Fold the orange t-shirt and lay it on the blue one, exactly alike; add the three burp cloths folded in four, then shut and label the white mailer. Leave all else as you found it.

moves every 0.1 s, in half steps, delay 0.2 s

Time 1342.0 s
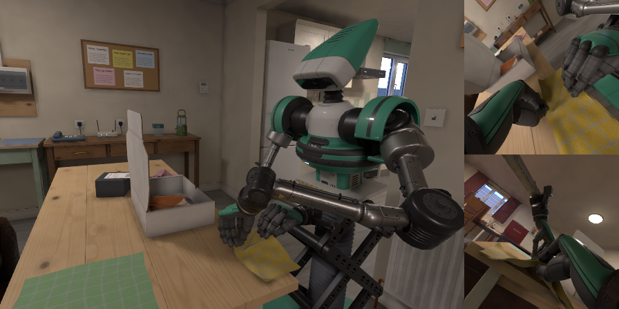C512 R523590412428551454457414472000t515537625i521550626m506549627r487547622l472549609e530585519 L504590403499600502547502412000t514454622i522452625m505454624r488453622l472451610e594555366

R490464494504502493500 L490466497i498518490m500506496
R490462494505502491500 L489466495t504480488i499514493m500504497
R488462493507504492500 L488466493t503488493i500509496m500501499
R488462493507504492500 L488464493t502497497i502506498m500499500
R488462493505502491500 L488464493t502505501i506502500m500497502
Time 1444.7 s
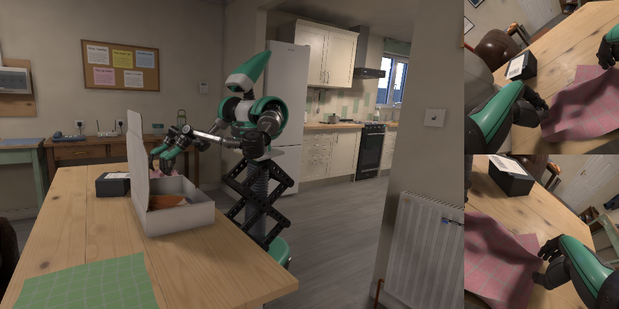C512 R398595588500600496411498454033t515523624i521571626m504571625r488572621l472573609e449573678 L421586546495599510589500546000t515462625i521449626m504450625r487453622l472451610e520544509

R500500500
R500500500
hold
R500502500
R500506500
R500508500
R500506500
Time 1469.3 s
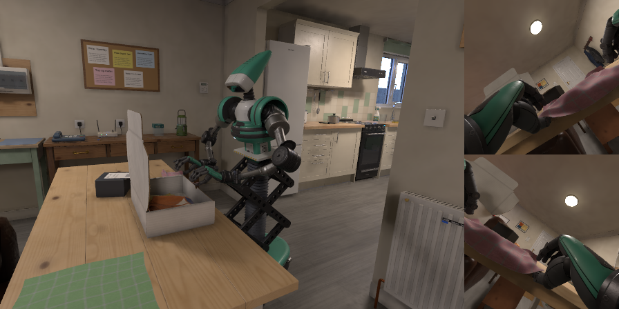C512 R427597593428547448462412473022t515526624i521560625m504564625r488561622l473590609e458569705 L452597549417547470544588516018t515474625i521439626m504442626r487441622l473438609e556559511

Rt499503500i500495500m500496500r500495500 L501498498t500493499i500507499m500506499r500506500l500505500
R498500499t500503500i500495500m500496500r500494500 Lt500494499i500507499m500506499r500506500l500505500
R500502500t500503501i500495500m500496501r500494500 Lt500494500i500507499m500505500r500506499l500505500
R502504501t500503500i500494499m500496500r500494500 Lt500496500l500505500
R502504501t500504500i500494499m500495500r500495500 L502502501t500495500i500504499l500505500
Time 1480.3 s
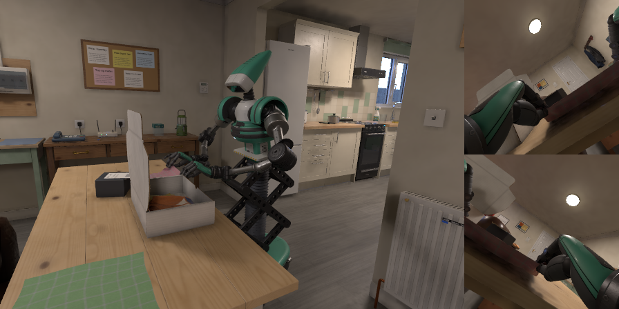C512 R416591587429547448462412472000t512541624i521547624m503546625r488547622l472586610e454568702 L440591542417547470545588516000t515458624i521450625m506454624r487453621l472451609e551557509

R526518516e506500506 L527518517
R526516516e508500507 L527514514
R527512514 L525512513
R522510511 L519510511
R510504506 L510504506
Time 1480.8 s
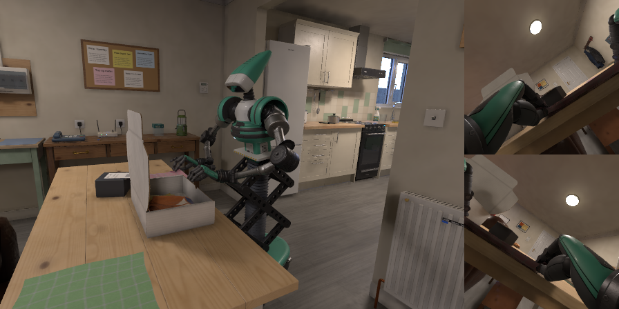C512 R423596591429547448462412472000t512541624i521547624m503546625r488547622l472586610e457569704 L448596546417547470545588516000t515458624i521450625m506454624r487453621l472451609e554559510

hold
hold
hold
R493484496 L493484496
R488468493 L486468492501500498500
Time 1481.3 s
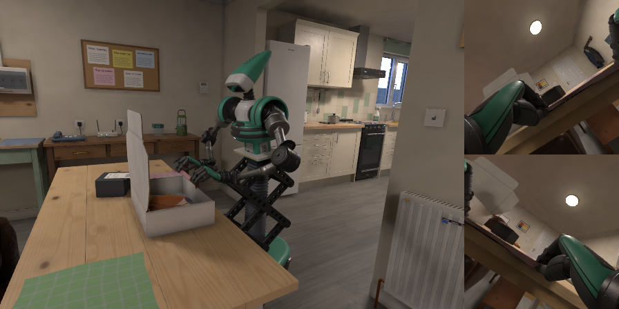C512 R426597593429547448462412472000t512541624i521547624m503546625r488547622l472586610e458569705 L451597548417547470545588516000t515458624i521450625m506454624r487453621l472451609e555559511

R483460490501502498500 L483460490
R481456489502502497500 L481456489499500497500
R479450488502500497500 L479450488499500497500e495476485
R478446487502500497500 L478448487502500497500e493474484
R472444485502500497500 L472444485503500495500
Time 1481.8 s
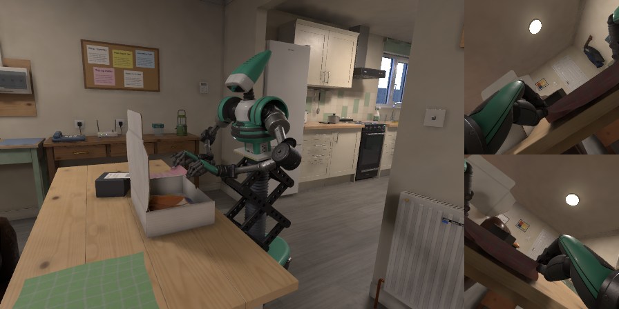C512 R422588591429549449460413472000t512541624i521547624m503546625r488547622l472586610e456567705 L447588545418549470546587516000t515458624i521450625m506454624r487453621l472451609e555556509

R468442483505500496500 L468442483501500494500
R468440483506500494500e472482488 L468440483502500492500
R469440481504500493500e471480487 L468440483504500493500
R468438483504500493500e472480485 L468438483502500492500
R474436484504500493500 L472436485502500492500
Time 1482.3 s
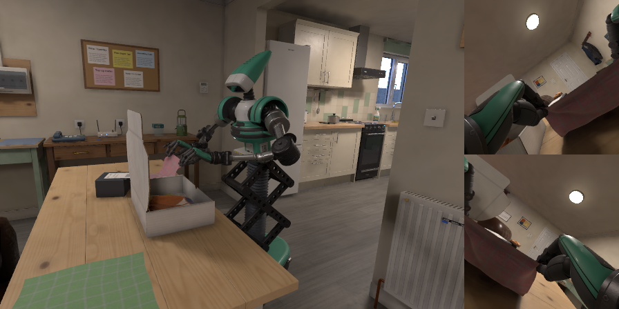C512 R414573586432554451456416468000t512541624i521547624m503546625r488547622l472586610e451563704 L439573541421555471551584518000t515458624i521450626m506454625r487453621l472451609e553549505

R478436489507500492500 L479436488503500490500
R485436491508500491500 L485436491503500490500
R490436494508500491500 L489436495505500489500
R491438495506500490500e472472481 L491440495506500487500e484466488
R490444497507500488500 L491444495505500489500
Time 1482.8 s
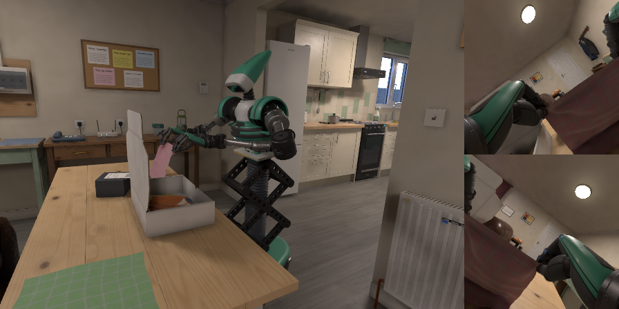C512 R408556583436562455450422464000t512541624i521547624m503546625r488547622l472586610e443558700 L432556538426562473558578521000t515458624i521450626m506454625r487453621l472451609e550543502

R493446496508500491500 L493446496505500489500
R497452498507500492500 L497452498505500489500
R498458499505500491500 L498458499502500492500
R500476500503500495500 L499474502500500496500
R500492500
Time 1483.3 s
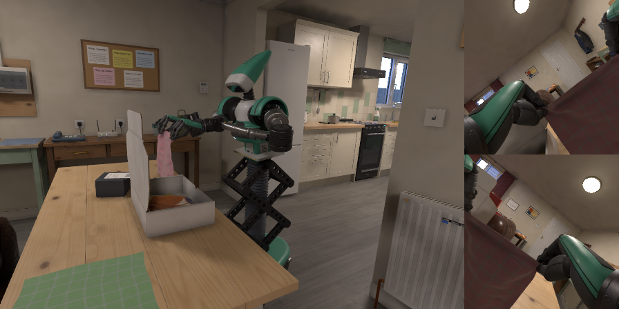C512 R406542582442570459443429459000t512541624i521547624m503546625r488547622l472586610e436552694 L431542537433571476567571524000t515458624i522450626m506454625r487453621l472451609e546535500

hold
hold
hold
hold
hold
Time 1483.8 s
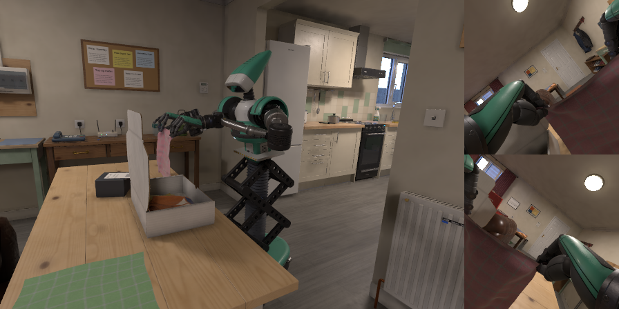C512 R406540582443572459442430458000t512541624i521547624m503546625r488547622l472586610e435551693 L431540537434572476568570524000t515458624i522450626m506454625r487453621l472451609e545534500

hold
hold
hold
hold
hold
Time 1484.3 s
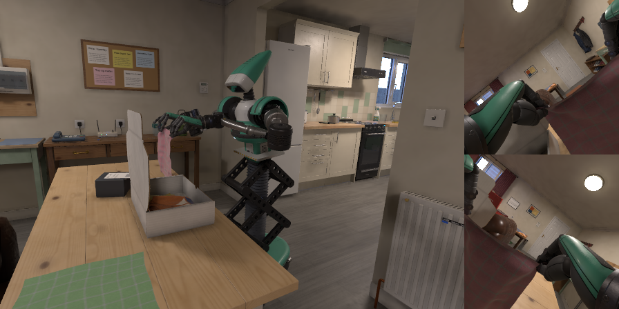C512 R406540582443572459442430458000t512541624i521547624m503546625r488547622l472586610e435551693 L431540537434572476568570524000t515458624i522450626m506454625r487453621l472451609e545534500

hold
hold
hold
hold
hold
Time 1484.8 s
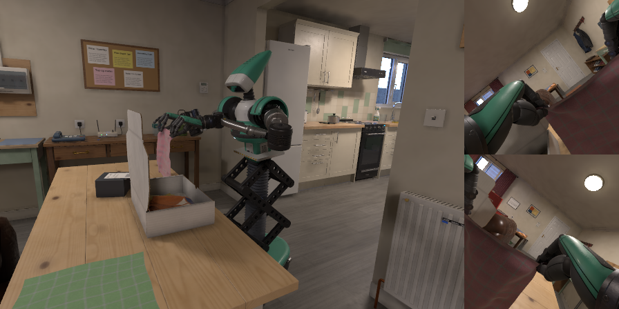C512 R406540582443572459442430458000t512541624i521547624m503546625r488547622l472586610e435551693 L431540537434572476568570524000t515458624i522450626m506454625r487453621l472451609e545534500

hold
hold
hold
hold
hold
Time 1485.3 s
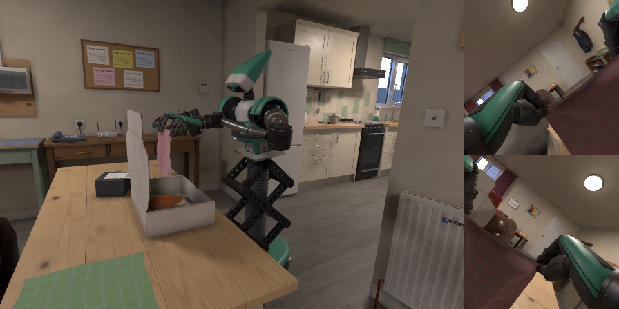C512 R406540582443572459442430458000t512541624i521547624m503546625r488547622l472586610e435551693 L431540537434572476568570524000t515458624i522450626m506454625r487453621l472451609e545534500

hold
hold
hold
hold
hold
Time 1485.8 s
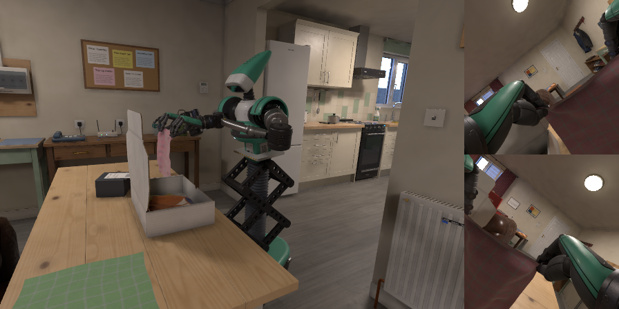C512 R406540582443572459442430458000t512541624i521547624m503546625r488547622l472586610e435551693 L431540537434572476568570524000t515458624i522450626m506454625r487453621l472451609e545534500

hold
hold
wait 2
R505498503497500505500 L506500501499500506500
R512496507491500511500 L513502506496500514500
R519496511489500514500 L518502509494500517500
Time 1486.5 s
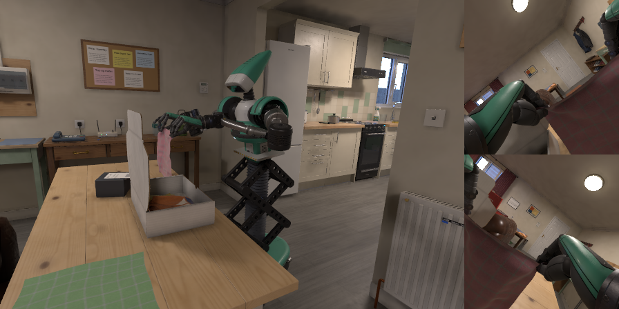C512 R406540582443572459442430458000t512541624i521547624m503546625r488547622l472586610e435551693 L431540537434572476568570524000t515458624i522450626m506454625r487453621l472451609e545534500

R522498511488500516500 L520502510493500519500
R521500512486500519500 L522502511492500521500
R521500512485500521500e518508525 L522502511491500523500
R524502515485500521500 L515502509493500519500
R525502513486500519500 L507502504497500510500
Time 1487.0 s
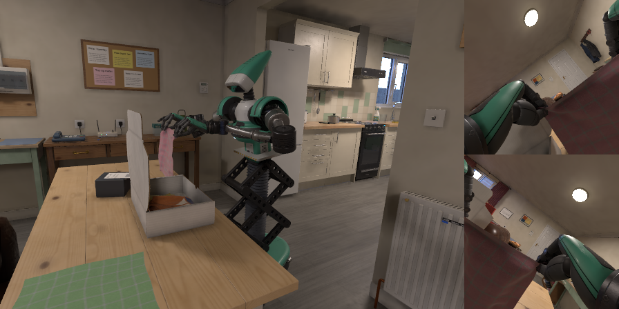C512 R410539585434558453453419466000t512541624i521547624m503546625r488547622l472586610e439554698 L435540539424559473555581520000t515458624i521450626m506454625r487453621l472451609e550537500

R516502508490500513500 L502502501
hold
hold
hold
hold
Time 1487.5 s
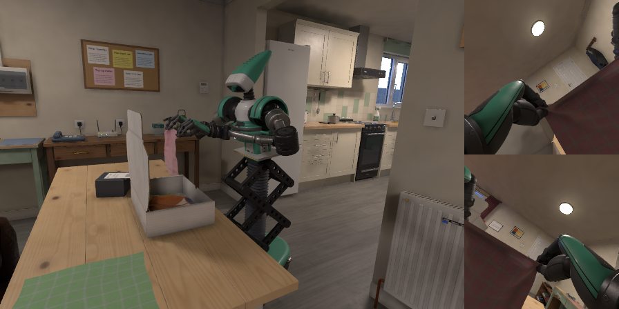C512 R415538587427544448464410475000t512541624i521546624m503546625r488547622l472586610e443556702 L437540540419551471548586517000t515458624i521450626m506454624r487453621l472451609e552538501

hold
hold
hold
hold
hold
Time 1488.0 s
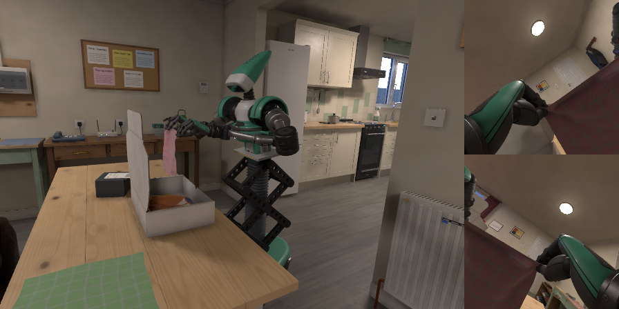C512 R415538587427544448464410475000t512541624i521546624m503546625r488547622l472586610e443556702 L437540540419551471548586517000t515458624i521450626m506454624r487453621l472451609e552538501

hold
hold
hold
hold
hold
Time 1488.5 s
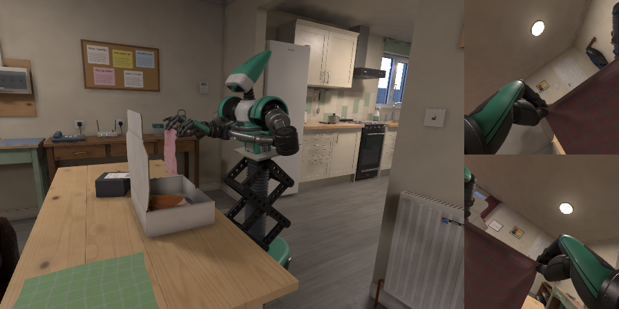C512 R415538587427544448464410475000t512541624i521546624m503546625r488547622l472586610e443556702 L437540540419551471548586517000t515458624i521450626m506454624r487453621l472451609e552538501

hold
hold
hold
hold
hold
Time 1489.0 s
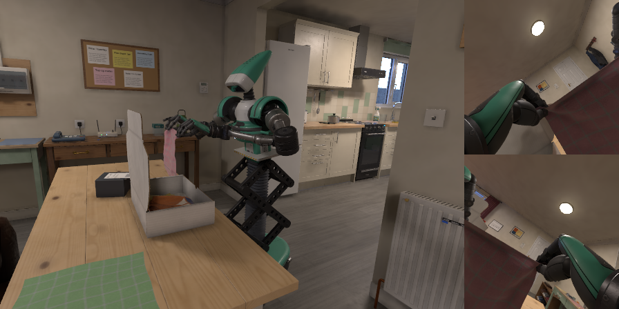C512 R415538587427544448464410475000t512541624i521546624m503546625r488547622l472586610e443556702 L437540540419551471548586517000t515458624i521450626m506454624r487453621l472451609e552538501

hold
hold
hold
hold
hold
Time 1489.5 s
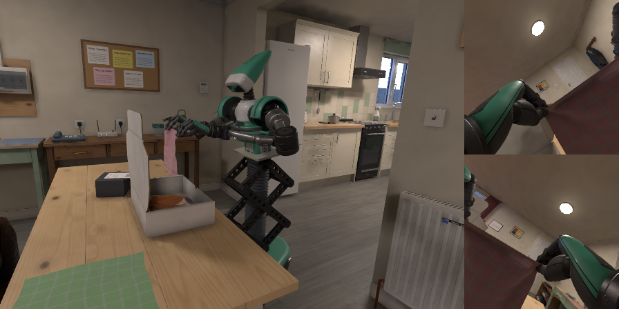C512 R415538587427544448464410475000t512541624i521546624m503546625r488547622l472586610e443556702 L437540540419551471548586517000t515458624i521450626m506454624r487453621l472451609e552538501

hold
hold
hold
hold
B498500500
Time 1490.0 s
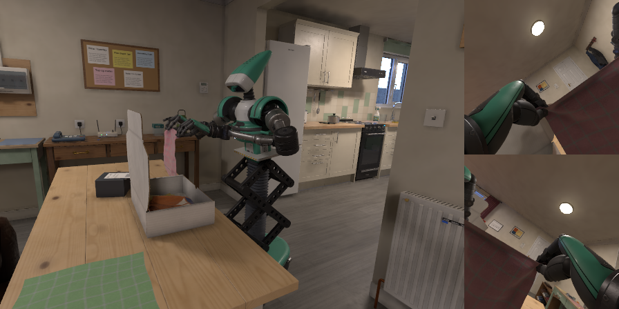C512 R415538587427544448464410475000t512541624i521546624m503546625r488547622l472586610e443556702 L437540540419551471548586517000t515458624i521450626m506454624r487453621l472451609e552538501

B489500500
B475500500
B463500500
B461500500
B469500500
B485500500
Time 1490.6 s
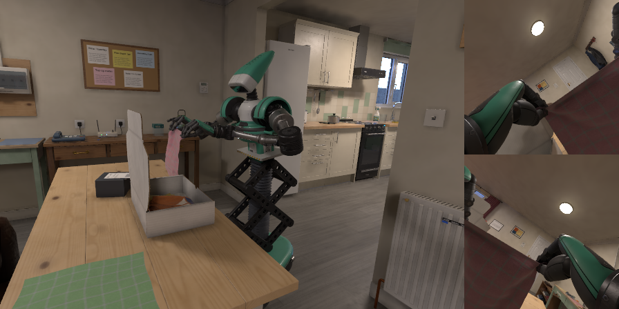C512 R422539591427544448464410474000t512541624i521546624m503546625r488547622l472586610e451556706 L444541544419551471548586517000t515458624i521450626m506454624r487453621l472451609e560538505

hold
hold
hold
hold
hold
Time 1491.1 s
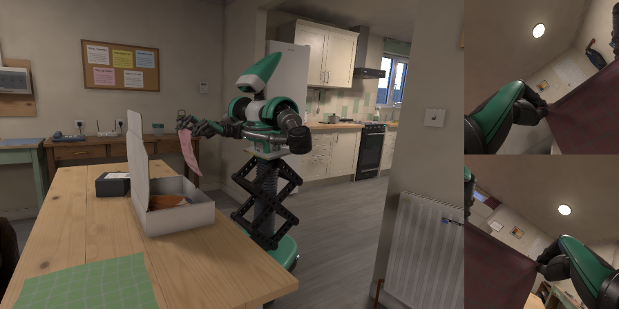C512 R430539595427544448464410475000t512541624i521546624m503546625r488547622l472586610e458556710 L452541548419551471548586517000t515458624i521450626m506454624r487453621l472451609e568538509

hold
hold
hold
hold
hold
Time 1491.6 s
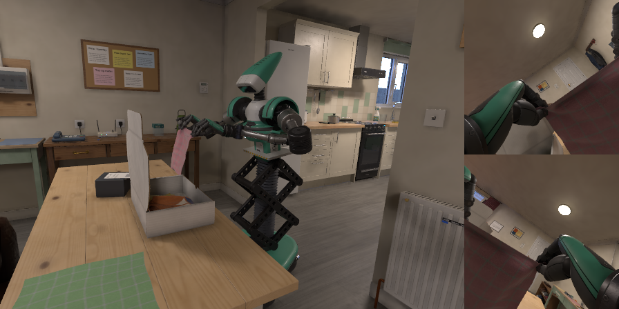C512 R430538595427544448464410475000t512541624i521546624m503546625r488547622l472586610e458556710 L453540548419551471548586517000t515458624i521450626m506454624r487453621l472451609e568538509

hold
R497508498501500498500 L502508501499500502500
R495516497 L503516502498500503500
R495522497502500497500 L502522504499500506500
R494526499502500497500 L502526504499500506500
